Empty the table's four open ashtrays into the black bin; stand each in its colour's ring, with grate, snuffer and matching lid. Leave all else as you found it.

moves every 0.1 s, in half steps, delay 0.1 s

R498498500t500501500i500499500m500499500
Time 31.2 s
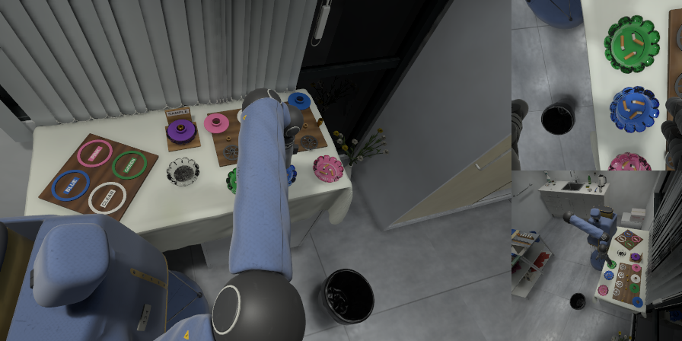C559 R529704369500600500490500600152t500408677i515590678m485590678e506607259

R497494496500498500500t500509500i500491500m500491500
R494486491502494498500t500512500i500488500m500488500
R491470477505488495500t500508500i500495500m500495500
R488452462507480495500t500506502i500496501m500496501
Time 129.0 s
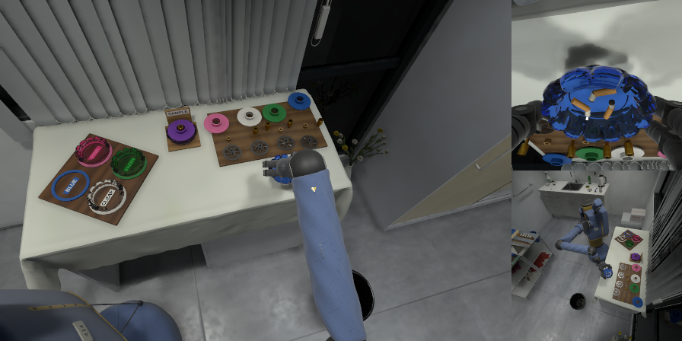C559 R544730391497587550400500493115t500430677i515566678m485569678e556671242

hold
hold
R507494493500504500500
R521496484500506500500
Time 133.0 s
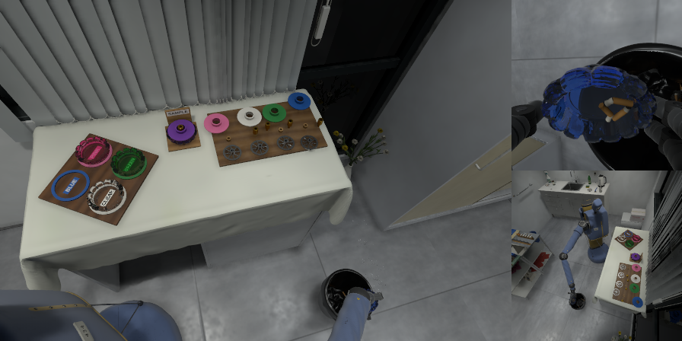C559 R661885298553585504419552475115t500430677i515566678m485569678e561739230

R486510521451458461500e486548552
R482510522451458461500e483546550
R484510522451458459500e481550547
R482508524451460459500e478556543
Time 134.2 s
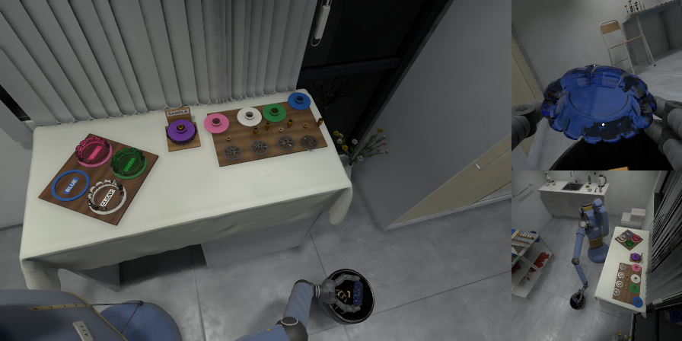C559 R650883306599490496500538408115t500430677i515566678m485569678e541777259

R477486507492500461500
R484488503495500474500
R494490501497500486500
hold
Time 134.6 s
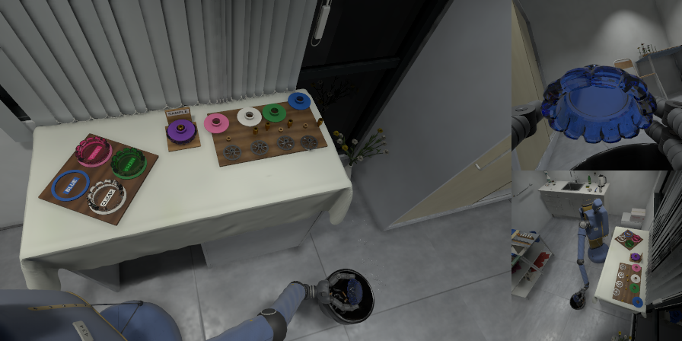C559 R647882307596470498508533406115t500430677i515566678m485569678e529791265

R498492500
hold
hold
hold
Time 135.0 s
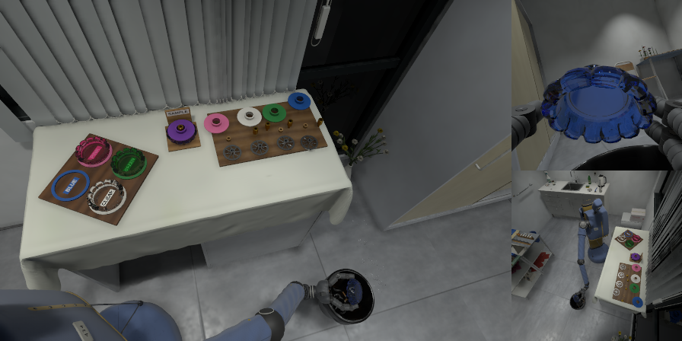C559 R646881308595470498508533406115t500430677i515566678m485569678e529791265

hold
R500492498
hold
hold
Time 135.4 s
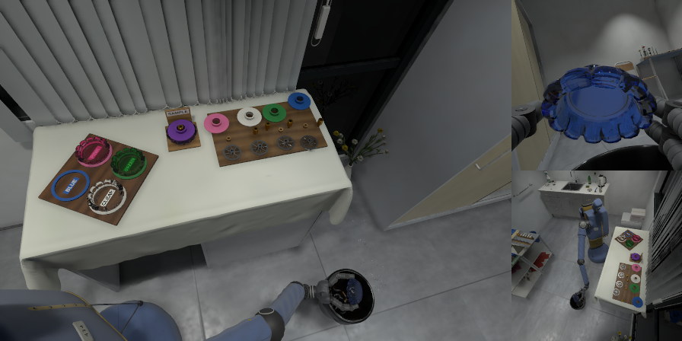C559 R647881307595470498508533406115t500430677i515566678m485569678e529791265

R500492500
hold
hold
R502488498501500506500
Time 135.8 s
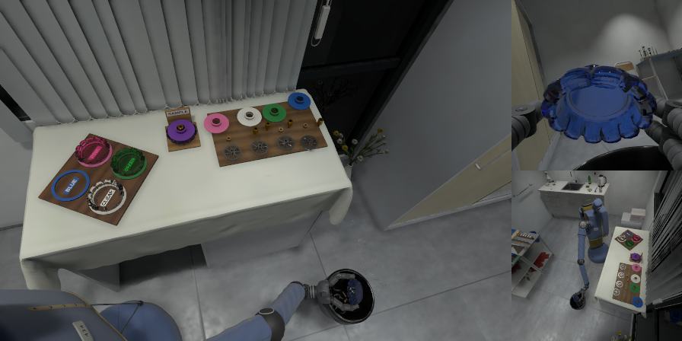C559 R647881308595470498508533406115t500430677i515566678m485569678e529791265

R505482497503500516500
R515470495507502527500
R519464494510502539500
R527454493514502550500
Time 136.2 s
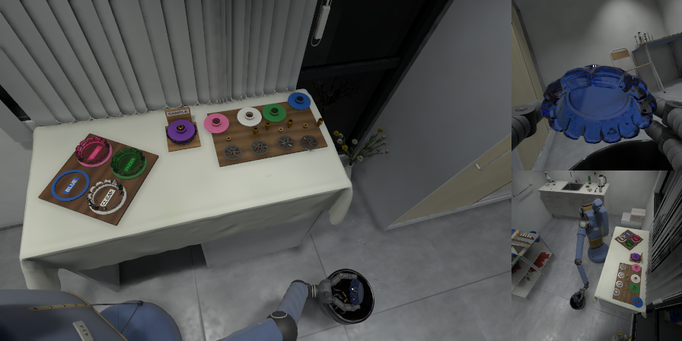C559 R649878307599489496501538408115t500430677i515566678m485569678e543773259

R529450490516502558500
R529446490516502562500
R524438489521502563500e558372403
R522430487525502566500
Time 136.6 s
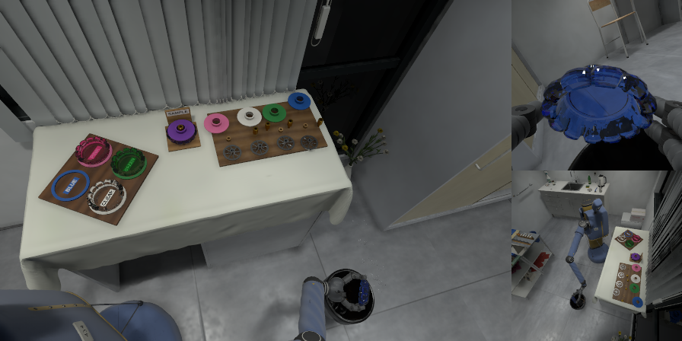C559 R655870305595531496481546413115t500430677i515566678m485569678e558745240

R505416485534504560500
R486402482543508553500
R472392481550512545500
R464384481553516540500
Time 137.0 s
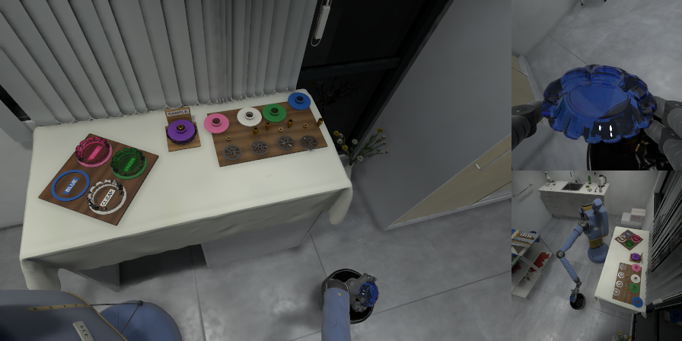C559 R653853302576564506457558431115t500430677i515566678m485569678e564726210

R457382478555516540500
R453374479559518541500e481458351
R447368478560518543500e472464357
R435368489553514540500e469468376
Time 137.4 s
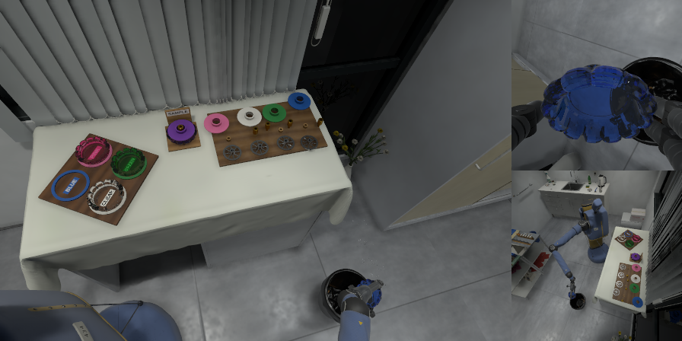C559 R642829298558577527432564464115t500430677i515566678m485569678e559717180

R424374499544508538500
R414382511533502532500
R409388516524500528500
R403394523515496526500
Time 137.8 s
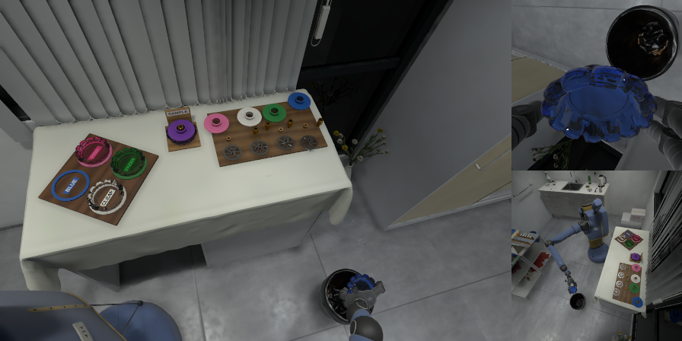C559 R625806300541579545417553482115t500430677i515566678m485569678e553713161

R400398528511492522500
R396400533508490521500
R396402533506490521500
R397404535506490519500
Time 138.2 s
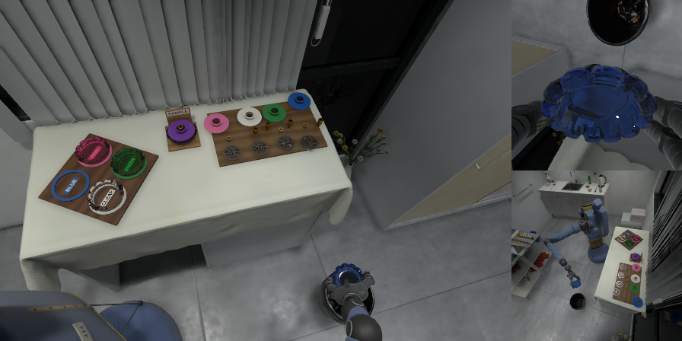C559 R604787306526581552411541481115t500430677i515566678m485569678e552710158

R397404535506490519500e501480506
R394404533504490520500e504476511
R394402533504490520500
R394404533506490519500
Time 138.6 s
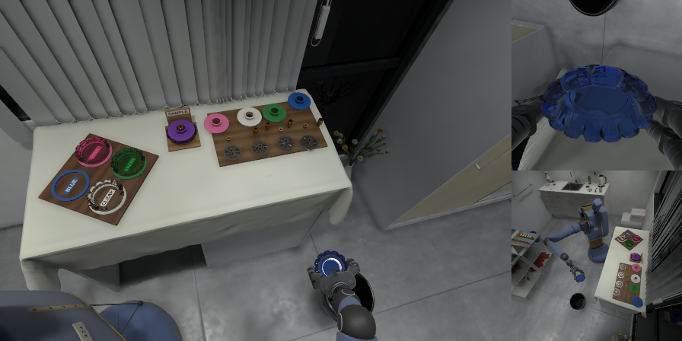C559 R583768313512582556408530476115t500430677i515566678m485569678e552706160

R397402535506490521500
R394404533506488521500
R394406533506488519500
R394404533506490519500e507476525
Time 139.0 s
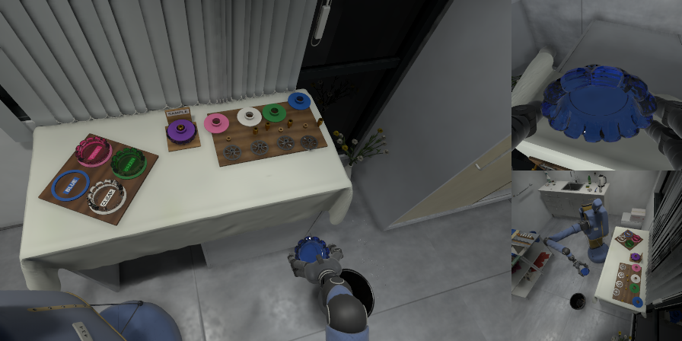C559 R561750321497580560406519471115t500430677i515566678m485569678e554702164

R394406533506490519500e507474525
R391408534506490519500e508476529
R387416535504490518500e511476533
R380426534503488514500e510474539
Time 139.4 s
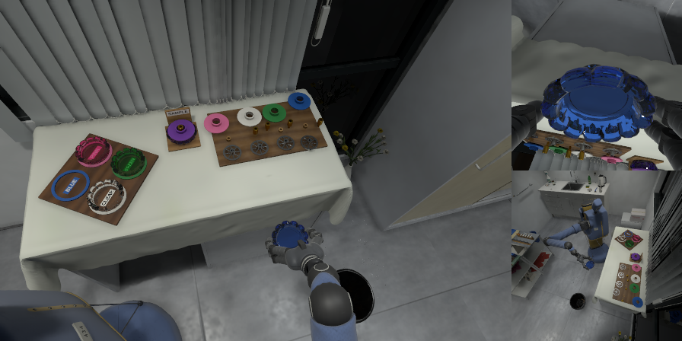C559 R539732328484576563406508466115t500430677i515566678m485569678e556696171

R376434535502488512500e510474541
R370446534502490510500e510474549
R366456535500490508500e511468555
R364468533499490504500e511468563
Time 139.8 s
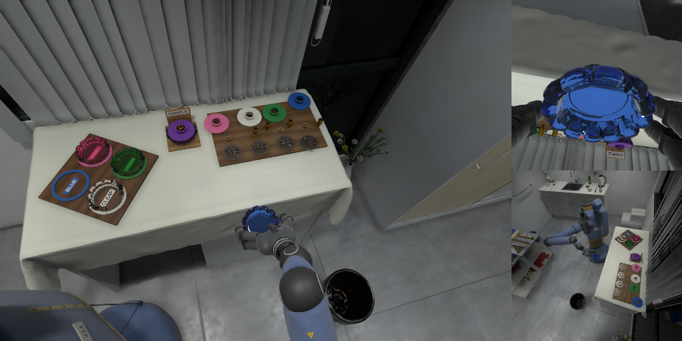C559 R513721335475575562408502460115t500430677i515566678m485569678e558689182

R364478533498490502500e509468574
R360488532496490501500e509466584
R360492532496490499500e506460593
R360496532496492499500e500456602
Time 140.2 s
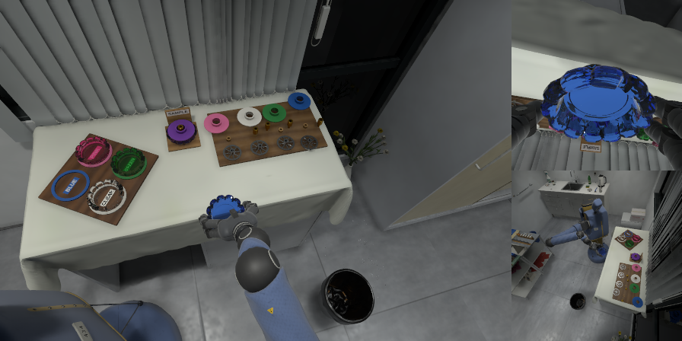C559 R484719343471576558411501454115t500430677i515566678m485569678e560680202

R362496532496492499500e495454607
R363496529496490499500e486452615
R363496529495490497500e479450622
R362496532495492497500e470446628
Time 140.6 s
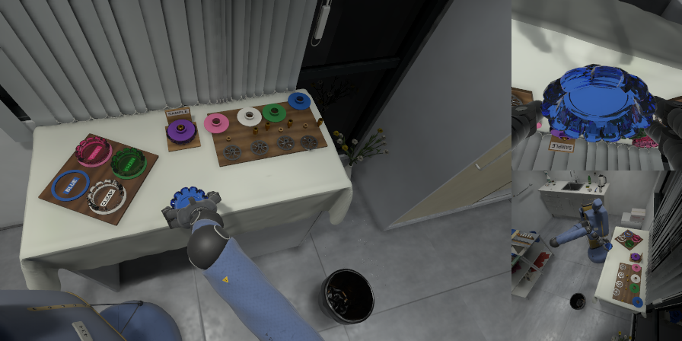C559 R456719349470579554414501449115t500430677i515566678m485569678e557668228

R360498532496492499500e461448630
R359496530498492498500e450450630
R361496530495490497500e441452632
R363496529495490497500e432454628
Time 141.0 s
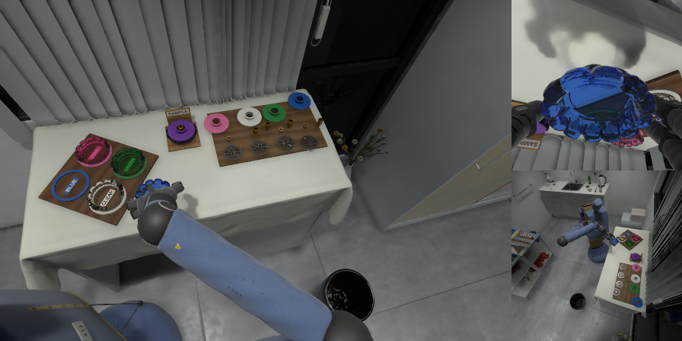C559 R427720356469581549417502444115t500430677i515566678m485569678e545655258

R361496530496492499500e423456625
R363498529498492498500e416458619
R362498532496492499500e407462616
R363498531495492497500e400466612
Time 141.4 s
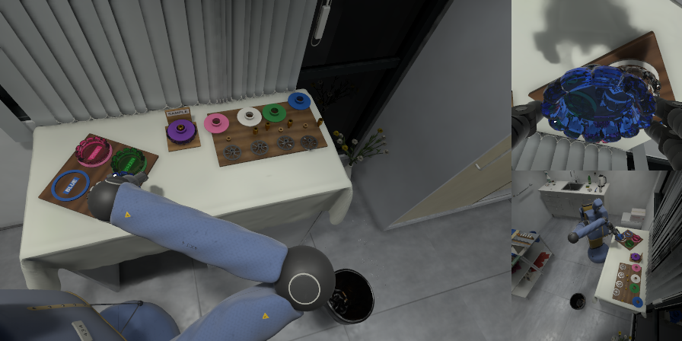C559 R398720363467584544420501440115t500430677i515566678m485569678e525644286

R363496529495492497500e396470602
R363496529498492498500e390474595
R369496528498492498500e391470579
R383496525498492498500e400466559
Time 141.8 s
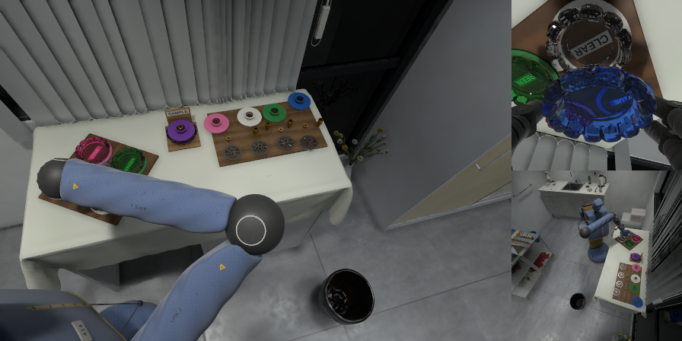C559 R370721370467586539424501435115t500430677i515566678m485569678e501637306

R404496521498494498500e417476543
R436496515e447490529
R463496509e473500518
R484494503e493504507
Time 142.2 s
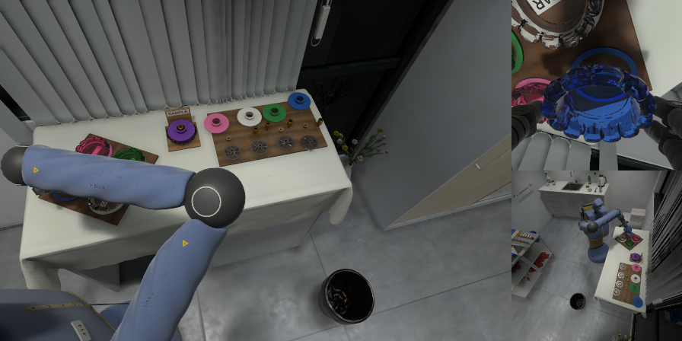C559 R355721373467587537426500433115t500430677i515566678m485569678e487632314

Re502504502
hold
hold
hold
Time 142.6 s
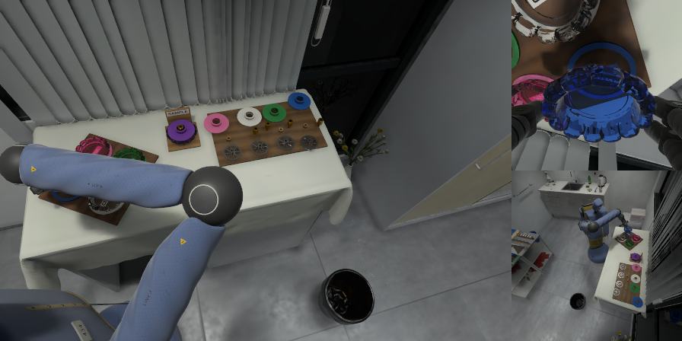C559 R355721373467586538426500433115t500430677i515566678m485569678e486632314

hold
R498500500
hold
hold
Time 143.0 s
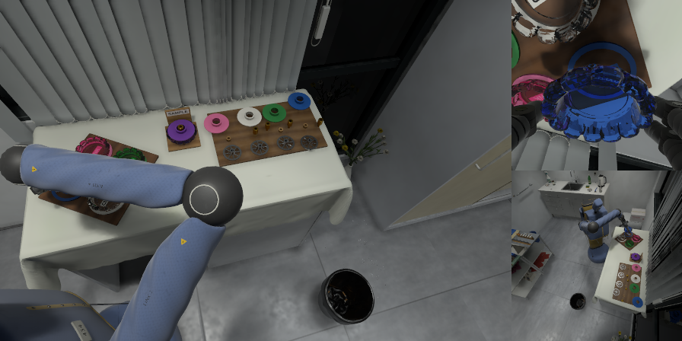C559 R355721374467586538426500433115t500430677i515566678m485569678e486633314

R498496498
hold
hold
R494506501
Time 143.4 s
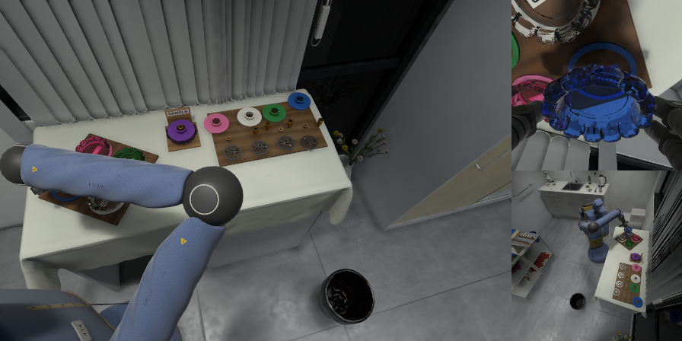C559 R355721374467586538426500433115t500430677i515566678m485569678e486633314

R489518504
R482538510
R475554517
R475564517e479536539
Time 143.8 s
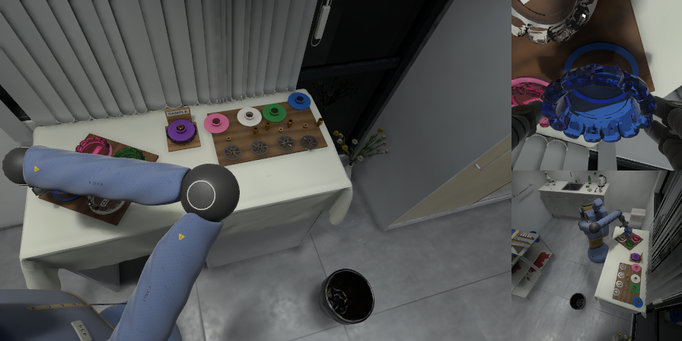C559 R352729376467587537426500433115t500430677i515566678m485569678e483637319

R476562513e482534534
R485546505e490526522
R494530499e499522515
R500518498500500500500e505514507
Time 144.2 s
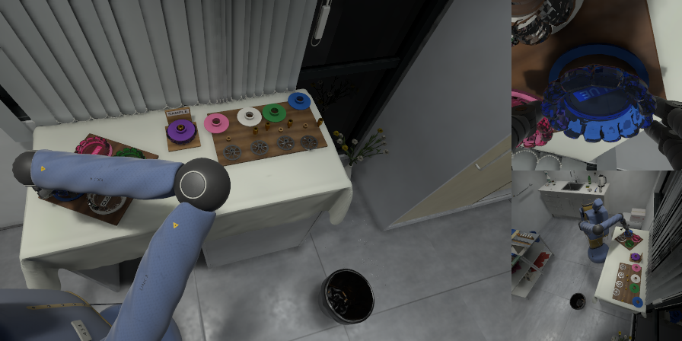C559 R348740378467587537426500433115t500430677i515566678m485569678e480643325

R500512498
R500506498
hold
hold
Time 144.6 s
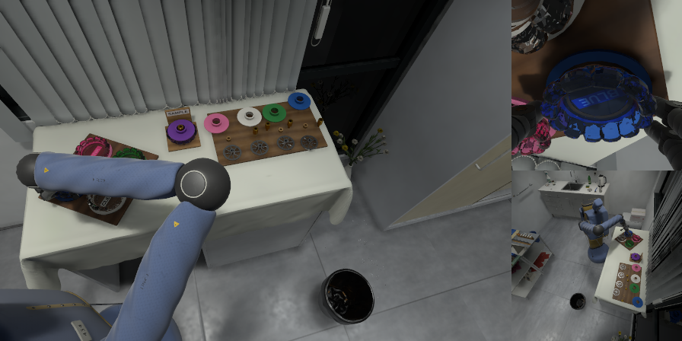C559 R349742378467587537426500433115t500430677i515566678m485569678e480643325

hold
R498500500t500511501i500490501m500492501
R498498500t500503500i500498500m500498500
R498496498t500499500i500501500m500501500
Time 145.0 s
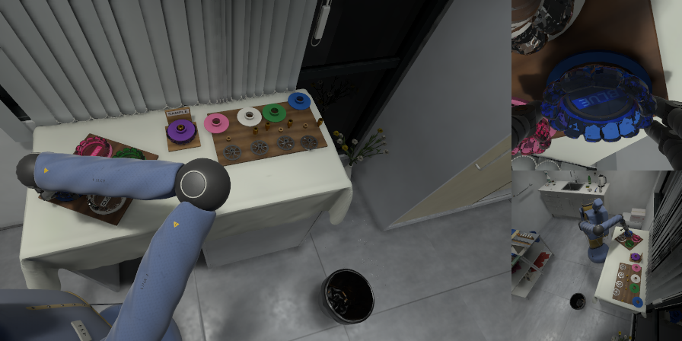C559 R349742378467587537426500433116t500429677i515566678m485569678e480643325

R498494498t500498500i500502500m500502500
Rt500497500i500503500m500503500
Rt500495500i500507500m500505500
Rt500493500i500511500m500508500
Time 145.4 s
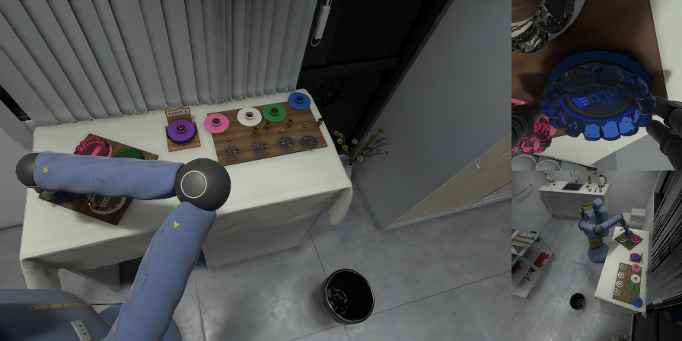C559 R349741378467587537426500433123t500426677i515570678m485572678e480643325

Rt500495500i500508500m500505500
hold
hold
hold
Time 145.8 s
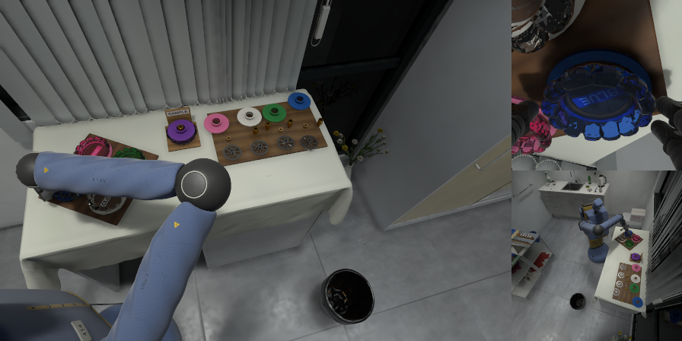C559 R349741378467587537426500433134t500421677i515577678m485577678e480643325

hold
hold
hold
hold
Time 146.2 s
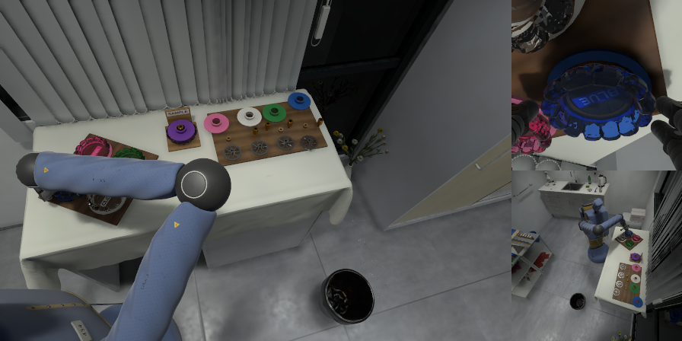C559 R349741378467587537426500433134t500421677i515577678m485577678e480643325

hold
hold
hold
hold
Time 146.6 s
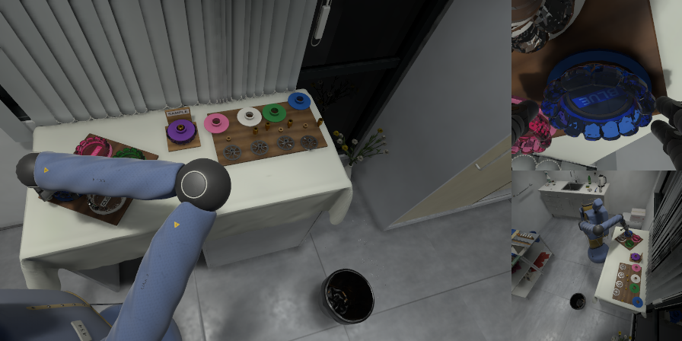C559 R349741378467587537426500433134t500421677i515577678m485577678e480643325

hold
hold
hold
hold
